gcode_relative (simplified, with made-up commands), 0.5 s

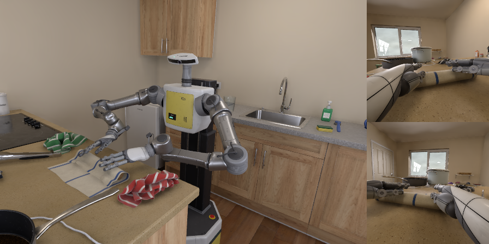R 626 -46 914, 35 59 -72, 92 -6 39, 40, tips 30 105 101, 29 155 105, 5 166 110, -19 158 104. L 626 52 914, 35 -59 -73, -92 -6 -39, 40, tips 30 -104 101, 29 -155 105, 5 -165 110, -19 -157 104. Base. Camera 1168 821 1400, -77 -57 -28, -61 79 4

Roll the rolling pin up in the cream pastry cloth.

T1 G91 G1 X-14.7 Y-2.5 Z1.1 A0.0 B0.1 C1.1 S39.6
T1 M100 (ring) -0.1 -0.9 0.5
T2 G91 G1 X-14.5 Y1.5 Z1.4 A0.1 B0.1 C-1.3 S40.1
